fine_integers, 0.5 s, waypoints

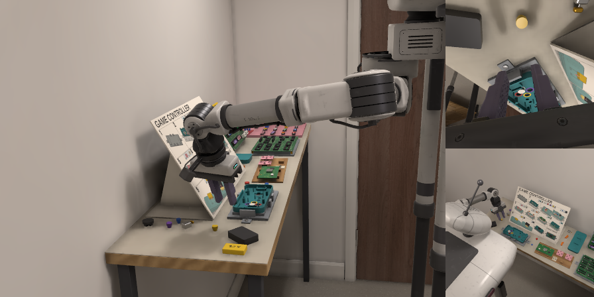R 627 211 77, -10 -34 -94, 96 -29 0, 29. Base. Camera 328 1249 483, 27 -93 -25, -96 -26 -6
62697,21126,7674,23274,17246,-4232,2912,0,0,0

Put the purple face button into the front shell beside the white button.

77174,22819,5769,23332,17220,-4136,2912,-24,3,0
